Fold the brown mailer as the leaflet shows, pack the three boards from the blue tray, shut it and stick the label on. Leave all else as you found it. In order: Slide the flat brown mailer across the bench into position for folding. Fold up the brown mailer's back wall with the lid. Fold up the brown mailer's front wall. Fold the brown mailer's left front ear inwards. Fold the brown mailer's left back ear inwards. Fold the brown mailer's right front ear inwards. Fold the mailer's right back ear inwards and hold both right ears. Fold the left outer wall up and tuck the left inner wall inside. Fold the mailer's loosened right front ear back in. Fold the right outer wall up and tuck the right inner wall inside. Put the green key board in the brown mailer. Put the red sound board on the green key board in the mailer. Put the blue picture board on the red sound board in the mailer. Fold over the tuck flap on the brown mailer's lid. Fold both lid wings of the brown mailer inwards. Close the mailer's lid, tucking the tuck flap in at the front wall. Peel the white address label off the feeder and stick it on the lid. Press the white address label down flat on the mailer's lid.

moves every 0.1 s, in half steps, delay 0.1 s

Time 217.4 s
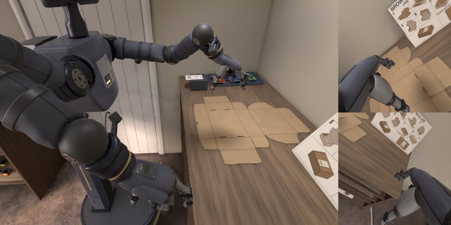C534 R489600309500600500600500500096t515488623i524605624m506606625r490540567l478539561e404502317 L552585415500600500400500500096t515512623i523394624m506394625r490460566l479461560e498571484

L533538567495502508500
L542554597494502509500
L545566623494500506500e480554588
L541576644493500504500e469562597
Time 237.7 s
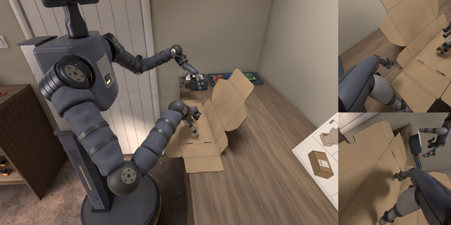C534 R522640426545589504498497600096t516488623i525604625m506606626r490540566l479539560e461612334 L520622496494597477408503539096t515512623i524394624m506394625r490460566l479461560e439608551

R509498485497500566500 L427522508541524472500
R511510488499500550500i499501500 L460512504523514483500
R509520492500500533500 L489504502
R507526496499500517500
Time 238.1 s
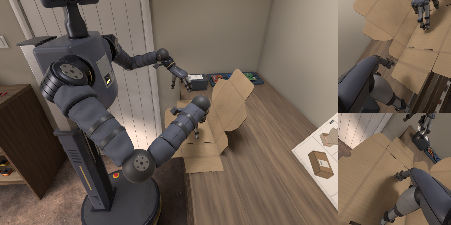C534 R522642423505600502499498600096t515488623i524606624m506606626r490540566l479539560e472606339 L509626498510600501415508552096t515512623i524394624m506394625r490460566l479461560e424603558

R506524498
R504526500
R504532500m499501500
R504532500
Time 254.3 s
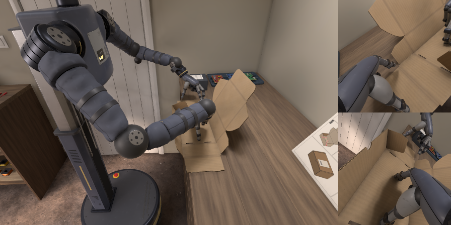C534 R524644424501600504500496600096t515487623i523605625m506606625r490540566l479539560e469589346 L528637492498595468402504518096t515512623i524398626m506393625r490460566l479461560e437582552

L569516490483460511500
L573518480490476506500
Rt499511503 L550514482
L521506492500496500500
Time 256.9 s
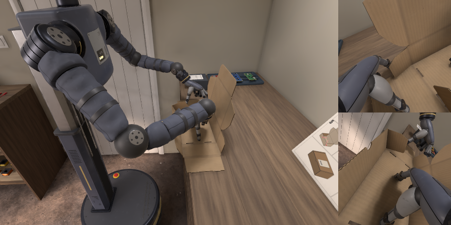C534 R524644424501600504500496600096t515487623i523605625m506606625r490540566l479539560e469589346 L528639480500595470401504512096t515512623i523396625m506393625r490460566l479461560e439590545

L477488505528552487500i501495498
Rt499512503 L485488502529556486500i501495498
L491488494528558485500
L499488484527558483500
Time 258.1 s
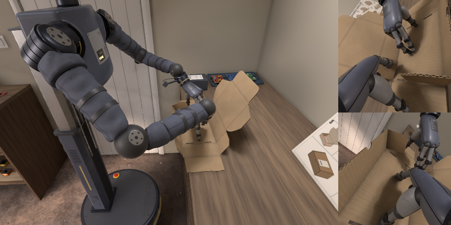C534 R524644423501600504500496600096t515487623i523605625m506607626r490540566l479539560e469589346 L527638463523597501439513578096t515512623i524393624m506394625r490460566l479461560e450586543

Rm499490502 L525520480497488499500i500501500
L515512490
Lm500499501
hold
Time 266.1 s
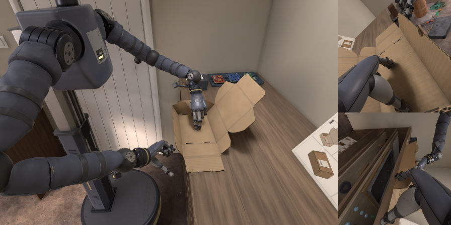C534 R495642374574567503501495600096t515488623i523605625m506606625r490540566l479539560e416566302 L524644442502600496491504599096t515513623i524394624m506394626r490460566l479461560e470586523

R545492504502502515500
R538490504502502518500
R534490505502502518500m500501500 Lt500489503
R532492506503502519500 Lm497495500
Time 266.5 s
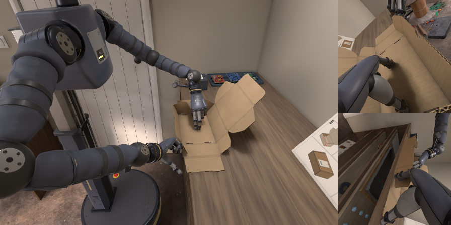C534 R502640376566575502503494600096t515488623i523605625m507606625r490540566l479539560e431559300 L524644442502600496491504600096t515513623i524394624m507394626r490460566l479461560e470586523

R532492506501504521500m499501500
R532492510502506522500e563464505
R530490514504508526500e563462510 Lt500488503
R530490514504508528500m498501500e566458515
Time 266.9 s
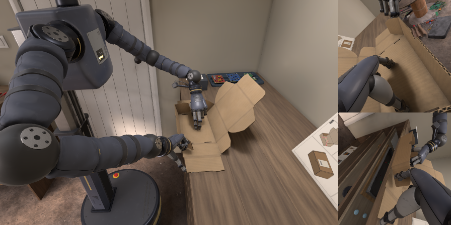C534 R506638378553585501509493599096t515488623i523605625m507606625r490540566l479539560e445551301 L524644442502600496491504600096t515513623i524394624m506394625r490460566l479461560e470586523

R531490516504508528500e569454520 L500540500505500504500m496495500
R530492517504510528500e570452525
R526492519504510528500e565456528
R521494522503510527500e560460531 Le501504494
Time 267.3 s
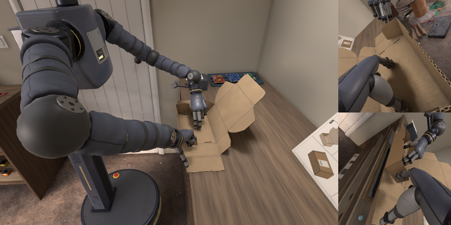C534 R510636381537593501516493598096t515488623i523605625m506606625r490540566l479539560e456544305 L524644442502600497491504600096t515513623i524394624m506394625r490460566l479461560e470586523

R518496524503510527500e566454541 Lt500487503
R520498520501512528500m500502500e561456540 Lm497495501
R517498523501512528500e541478531
R504500540502512529500e531500527
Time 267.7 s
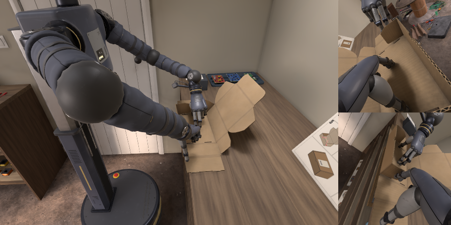C534 R512634387516599500526496597096t515488623i523605625m506607626r490540566l479539560e471534314 L524644442502600497491504600096t515513623i524394624m506393625r490460566l479461560e470585524

R491502553502510529500e529516527 Lt500488503
R481508552501506521500m501500500e519520519 Lt500489502
R473514543500502512500i501503499m501499500e508526509 Lt500490502
R471518533i501504499e496538500 Lt500491502
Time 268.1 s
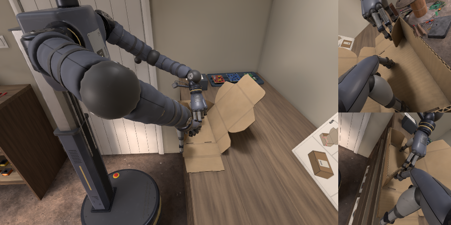C534 R506635398501600500531500595096t515488623i523604625m506607626r490540566l479539560e475538318 L524644442502600496491504600096t515514622i524394624m507393625r490460566l479461560e471585524

R474520523e486544492 Lt499492502
R489512509i501503499 Lm496496501
hold
Ri502503499
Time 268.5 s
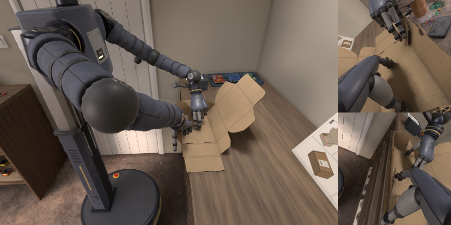C534 R502637401500600500531500595096t515488623i523606624m507607626r490540566l479539560e473543317 L524644442502600496491504600096t515514622i524394624m506394625r490460566l479461560e470585524

L499540503t499492502
Ri501500500
hold
Lt499493501
hold
Ri500499500
R513502494 Lt499494501m497496501
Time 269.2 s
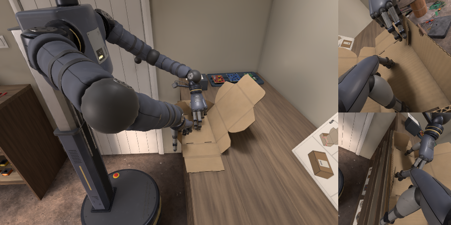C534 R502637401500600500531500595096t515488623i524607624m507607626r490540566l479539560e473543317 L524644443502600497491503600096t515513622i524394624m506393625r490460566l479461560e470585524

R534492476500500500500i500499501e492492491 L500540500
R553484457499500498500e485486484 Lm497497501
R550488440501500497500
R537494434501500494500
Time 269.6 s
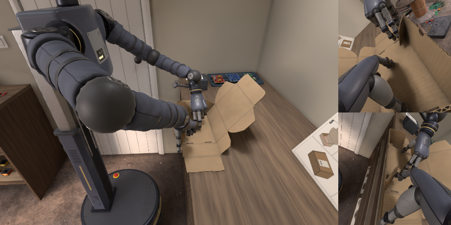C534 R507635396501600500531500595096t515488623i524606624m507607626r490540566l479539560e472542315 L524644443502600497491503600096t515514622i524394624m506393625r490460566l479461560e471585524

R516498435 Lt499493502
R508500441501506502500
R520506449505530504500 Lt498493502
R538510459509552506500 Lm497496501
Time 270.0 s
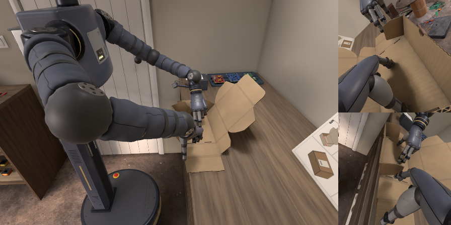C534 R511633383504600501533498594096t515488623i524604625m507607626r490540566l479539560e463541309 L524644442502600496491504600096t515514622i524394624m506394625r490460566l479461560e470585524

R547512466514560510500e486508492
R550514471515562512500e481528493 Lt499493501
R554516478517562513500
R560512483520562513500
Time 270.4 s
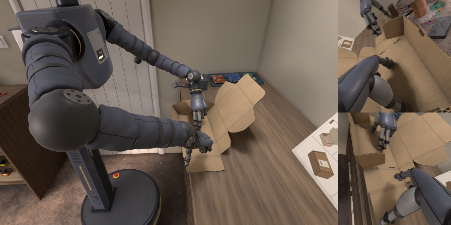C534 R519635375499599510573494568096t515488623i524604625m507607626r490540566l479539560e458545306 L524644442502600496491504600096t515514622i524394624m506394625r490460566l479461560e470585524

R567512491524560516500 Lt498493501
R571514496525558517500 Lt498494501
R573514499527558516500
R575516502524554516500
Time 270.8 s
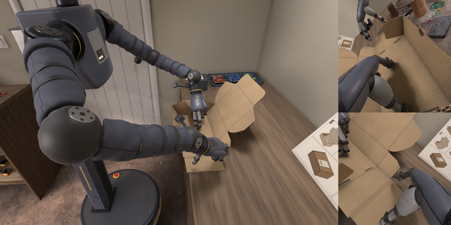C534 R533637374496595529596495528096t515488623i524604625m507607626r490540566l479539560e459554309 L524644442502600496491504600096t515514622i524394624m506393625r490460566l479461560e470585524

R575518514516538511500
R572518523509520506500
R547514518504508502500
hold
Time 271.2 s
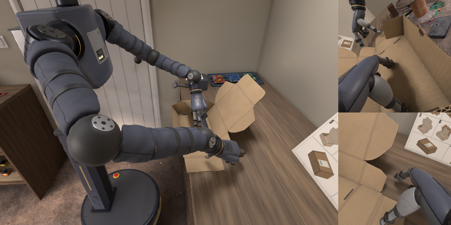C534 R545639378498591540600500505096t515488623i524604625m507607626r490540566l479539560e465560315 L524644442502600496491504600096t515514622i524394624m506393625r490460566l479461560e470585524

hold
hold
Lm497497500
hold
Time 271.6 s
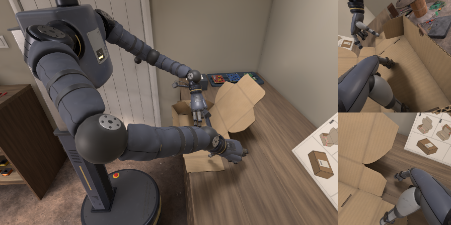C534 R547639378499591541600500504096t515488623i524604625m507607626r490540566l479539560e466560316 L524644442502600496491504600096t515514622i524394624m506393625r490460566l479461560e470585524

R509508499
R509510499
hold
hold
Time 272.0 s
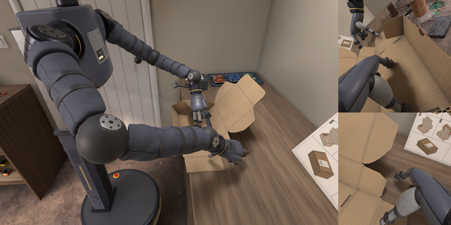C534 R547640378499591540600500504096t515488623i524604625m507607626r490540566l479539560e466561316 L524644442502600497491503600096t515514622i524394624m506393624r490460566l479461560e471585524

R506506498
Lm497498502
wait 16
Lm497498502
hold
hold
hold
hold
hold
R501508523
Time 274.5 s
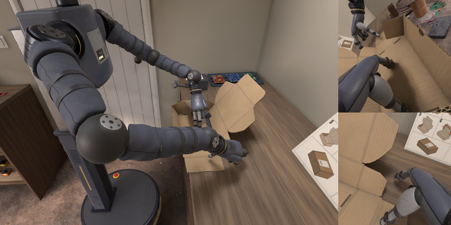C534 R547640379499591540600500504096t515488623i524604625m507607626r490540566l479539560e466561316 L524644442502600496491504600096t515514622i524394624m506393626r490460566l479461560e470585524

R492510548
R484510546 Lm497498500
R477506527499500498500e488512496
R471500506493492497500e483496485
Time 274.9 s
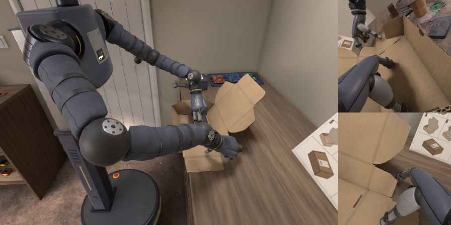C534 R544640386499591540600500504096t515488623i524604625m507607626r490540566l479539560e465565318 L524644442502600496491504600096t515514622i524394624m506393626r490460566l479461560e470585524

R468494494488484496500e483486480
R466492491484474493500
R466492488477464491500
R473488491473450487500 Lm498499502
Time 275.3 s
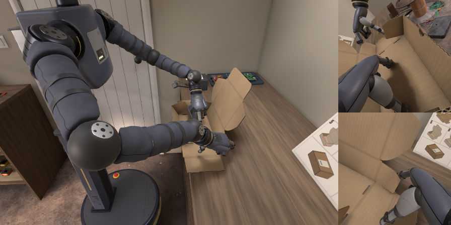C534 R536638386499595533599496515096t515488623i524606624m507607626r490540566l479539560e461562314 L524644442502600497491503600096t515514621i524394624m506393625r490460566l479461560e471585524

R481486496472440485500
R489486502470436483500i500502499
R494490513471438480500e530450507
R500496531476440477500e534466516
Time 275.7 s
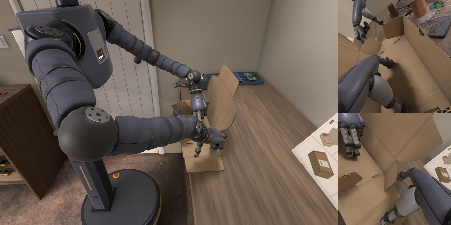C534 R530635384502599511583492555096t515488623i523604625m507607626r490540566l479539560e464552311 L524644442502600497491504600096t515514621i524394624m506393625r490460566l479461560e470585524

R503504546482446476500i501504499e537482524
R505514556489464479500e525514524
R506520562495482484500i502506498e512544523 Lm497499502
R509524558501496490500i501502499
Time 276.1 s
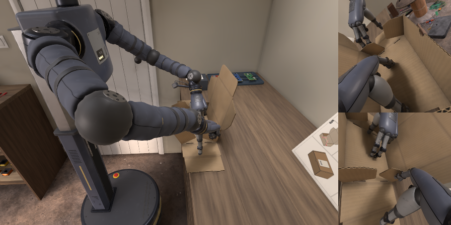C534 R530634393518598500555490583096t515488623i523605624m506606626r490540566l479539560e470549316 L524644442502600497491504600096t515514621i524394624m506393625r490460566l479461560e470585524

R515526550503506493500
R522528538504512495500i500499500
R525528529503516498500
R520520516503510501500
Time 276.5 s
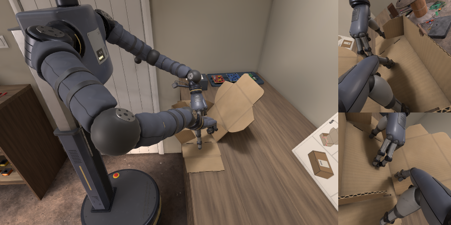C534 R532639404524597501556485581096t515488623i524607624m506605626r490540566l479539560e471562321 L524644442502600496491504600096t515514621i524394624m506394625r490460566l479461560e470585524

Rm500502499
hold
hold
hold
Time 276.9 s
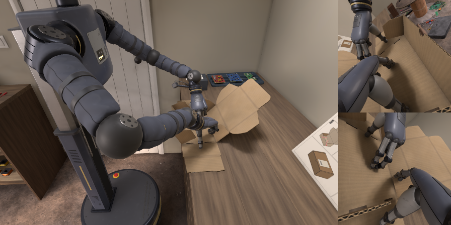C534 R533641406525597501560484579096t515488623i524606624m507606625r490540566l479539560e471566324 L524644442502600496491504600096t515514621i524394624m506394625r490460566l479461560e470585524

Rm499501500
hold
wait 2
R507502496
R495490477498492501500
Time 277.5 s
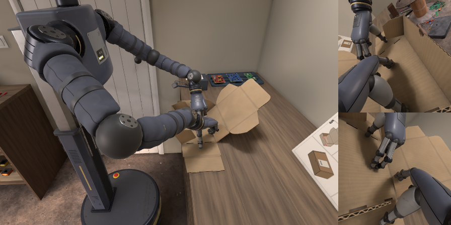C534 R533640406525597501559484579096t515488623i524606624m506607625r490540566l479539560e471566324 L524644442502600496491504600096t515514621i524394624m506394625r490460566l479461560e470585524

R487478456495482503500
R493478443495484508500
R502482440498492511500
R510488441500498512500m501499500
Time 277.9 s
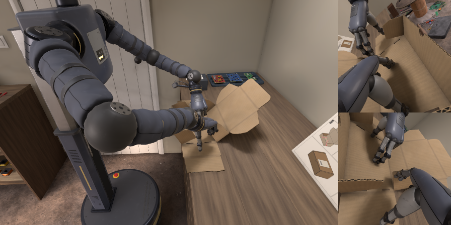C534 R530635395521598500552489585096t515488623i524606624m506607625r490540566l479539560e471551317 L524644442502600496491504600096t515514621i524394624m506394625r490460566l479461560e470585524

R517492444
R519494448500500504500
R519494455 Lm498498501
R516496476506502506500e536424527
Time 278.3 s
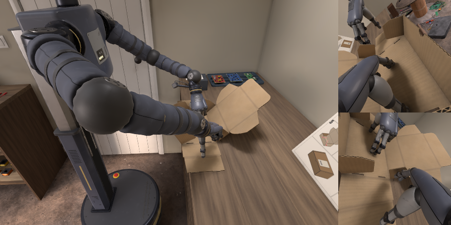C534 R532632385518598501552490585096t515488623i524606624m507606625r490540566l479539560e471542315 L524644442502600496491504600096t515514621i524394624m506394625r490460566l479461560e470585524

R510494482513506509500e548410546 Le496504490
R512490481513508509500e523438526
R504494481512506511500e496482498
R504496483514506510500e487498487
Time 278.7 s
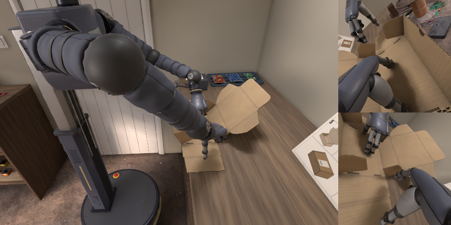C534 R533630382514599509556485582096t515488623i524606624m507606625r490540566l479539560e478527321 L524644442502600496491504600096t515514622i524394624m506393625r490460566l479461560e471585524

R504496483514506510500e487498487
R503496486514506510500e492502491
R506494487517508513500e487504487
R506484475533514522500e482504483 Lm497499501
